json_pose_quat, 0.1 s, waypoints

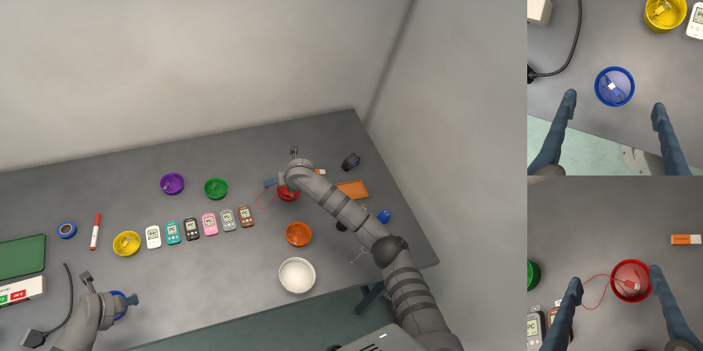R 754 -31 87, 48 8 -87, 9 -100 -4, 111. L 351 527 96, 30 17 -94, 30 -95 -7, 124. Camera 19 162 1227, 56 -9 -83, -10 -99 4
{"right": {"position": [0.754, -0.031, 0.087], "rotation": [0.031, -0.967, -0.037, -0.249], "gripper": 0.111}, "left": {"position": [0.351, 0.527, 0.096], "rotation": [0.062, -0.974, -0.146, -0.161], "gripper": 0.124}}

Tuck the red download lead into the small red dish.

{"right": {"position": [0.716, 0.007, 0.068], "rotation": [-0.003, -0.966, 0.223, -0.135], "gripper": 0.096}, "left": {"position": [0.351, 0.527, 0.097], "rotation": [0.060, -0.973, -0.146, -0.168]}}
